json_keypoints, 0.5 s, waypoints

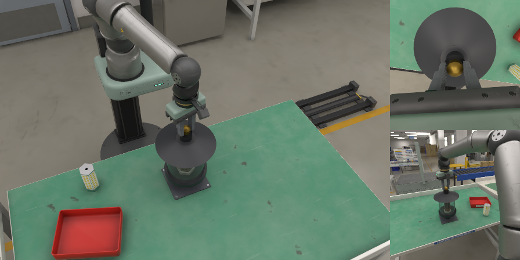R 600 48 277, 0 0 -100, 24 -97 0, 29. Camera 1243 -228 1087, -59 28 -76, 41 91 2
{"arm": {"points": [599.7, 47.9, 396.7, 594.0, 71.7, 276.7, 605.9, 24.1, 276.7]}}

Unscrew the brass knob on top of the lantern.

{"arm": {"points": [599.7, 48.0, 396.5, 592.9, 77.2, 276.5, 607.0, 18.8, 276.5]}}
